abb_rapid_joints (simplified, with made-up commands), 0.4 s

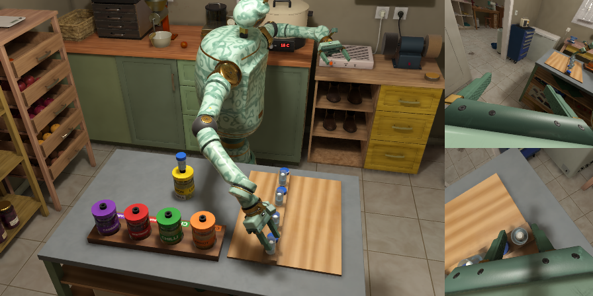R joints 51 82 -60 50 128 -55 160, 444 -744 90, 52 -8 -85, -15 -99 0, 52. L joints -44 73 52 114 -57 54 -77, 433 375 266, 61 -72 -34, -76 -65 1, 110. Torso joints 341. Base. Camera 689 -1646 1125, -34 74 -58, 92 39 -3
T_ROB_R: MoveAbsJ [51.3,81.7,-60.1,49.8,128.1,-54.6,159.6], v10, fine, tool0;
T_ROB_R: g_MoveTo 52.1;
T_ROB_L: MoveAbsJ [-44.2,72.8,51.8,113.8,-56.9,53.6,-76.7], v10, fine, tool0;
T_ROB_L: g_MoveTo 110.0;
Set_torso [341.0];
Set_base [0.0,0.0,0.0];

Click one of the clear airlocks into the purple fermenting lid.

T_ROB_R: MoveAbsJ [49.2,79.4,-60.1,47.1,129.3,-52.2,156.4], v60, fine, tool0;
Set_base [0.1,-0.1,0.0];
